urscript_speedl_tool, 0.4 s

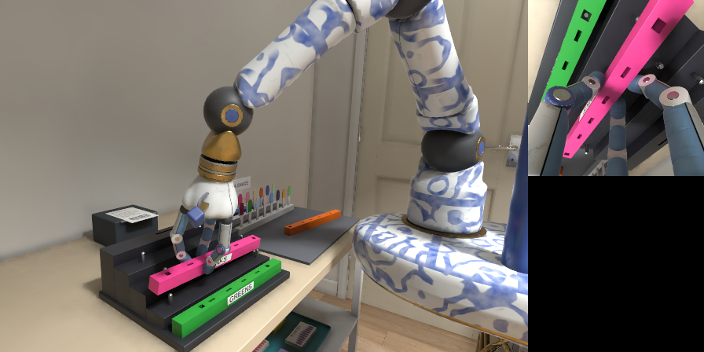R -104 236 512, -20 97 11, -80 -23 55, 25, tips 0 -21 152, 16 12 150, -16 12 150. Base. Camera 325, 0 18 98, 100 -3 0

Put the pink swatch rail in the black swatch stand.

speedl(in_tool([-0.007, -0.005, 0.002, 0.18, -0.07, 0.04]), a=5)
rq_move(237)
set_thumb([0.000, 0.000, 0.000])
set_index([0.000, 0.000, 0.000])
set_middle([0.000, 0.000, 0.000])
set_base([0.000, 0.000, 0.000])
